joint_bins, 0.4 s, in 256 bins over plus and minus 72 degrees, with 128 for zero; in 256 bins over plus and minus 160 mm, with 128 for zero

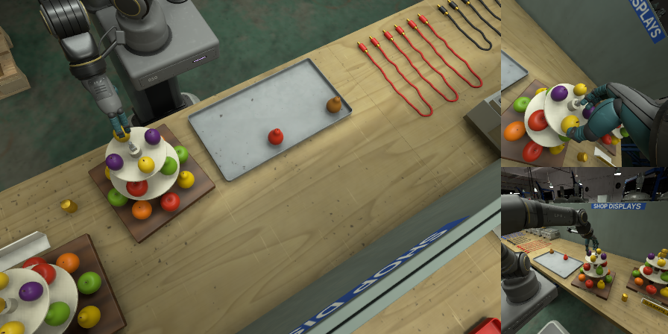R joints -51 -45 -65 123 -47 46 9, 389 -173 266, -2 -2 -100, 100 -10 -1, 47, tips 13 10 104, 18 69 105, 3 70 105. Torso joints 578. Base. Camera 833 -153 909, -30 24 -92, 51 86 6

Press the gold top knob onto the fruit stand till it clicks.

113 126 93 113 119 116 123 151 128 128 128 128 128 128 128 128 128 127 128 128 128
